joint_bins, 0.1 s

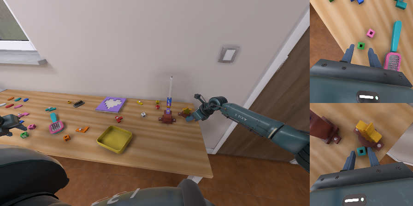R joints 72 25 -83 67 -95 54 -20, 615 -63 24, 27 43 -86, 85 -52 1, 36. L joints 26 110 -75 75 -64 27 19, 236 793 61, 26 38 -89, 82 -57 0, 42. Torso joints 296. Base. Head 16 38. Camera 113 24 497, 76 22 -61, 28 -96 0

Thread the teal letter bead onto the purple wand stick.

128 128 128 128 128 128 127 49 128 128 128 128 128 128 128 98 128 128 128 128 128 128
